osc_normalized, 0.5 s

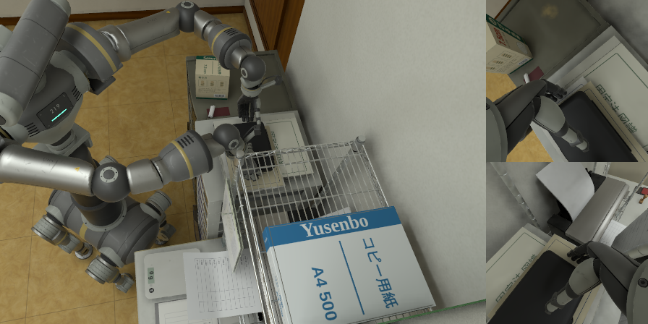R 559 296 1185, -10 67 -73, 73 -45 -51, 81, tips 13 -10 103, 18 89 104, 3 90 105, -11 90 102, -24 88 86. L 480 419 1190, 53 -46 -72, 54 -47 70, 81, tips 13 10 103, 18 -89 104, 3 -90 105, -11 -90 102, -24 -88 86. Camera 761 -248 2171, -20 45 -87, 83 55 10

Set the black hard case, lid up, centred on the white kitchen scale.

[-0.058, 0.067, 0.026, 0.000, 0.000, 0.000, -1.00, 0.000, 0.000, 0.000, 0.000, 0.000, 0.000, 0.000, 0.000, 0.000, 0.000, 0.000, 0.000, 0.000, 0.000, 0.000, 0.056, -0.063, 0.025, 0.000, 0.000, 0.000, -1.00, 0.000, 0.000, 0.000, 0.000, 0.000, 0.000, 0.000, 0.000, 0.000, 0.000, 0.000, 0.000, 0.000, 0.000, 0.000]
